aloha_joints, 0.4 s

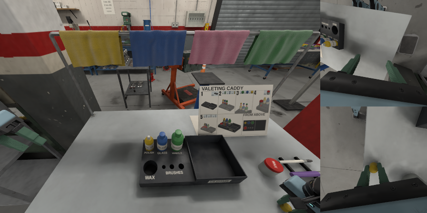R joints 104 106 -107 134 -108 68 -79, 249 -460 822, -1 0 -100, 94 34 -1, 22. L joints 112 83 -74 107 112 -92 26, 417 410 1022, 1 -36 -93, 0 93 -36, 75. Torso joints 418. Base. Camera 194 -5 1338, 79 -4 -62, -5 -100 0
[1.947, 1.453, -1.294, 1.865, 1.954, -1.610, 0.456, 0.68, 1.822, 1.855, -1.874, 2.336, -1.879, 1.191, -1.382, 0.20, 0.418, 0.000, 0.000, 0.000]

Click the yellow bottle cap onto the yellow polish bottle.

[1.950, 1.452, -1.292, 1.865, 1.955, -1.613, 0.458, 0.68, 1.892, 1.867, -1.754, 2.371, -1.760, 1.341, -1.392, 0.00, 0.416, 0.000, 0.000, 0.000]
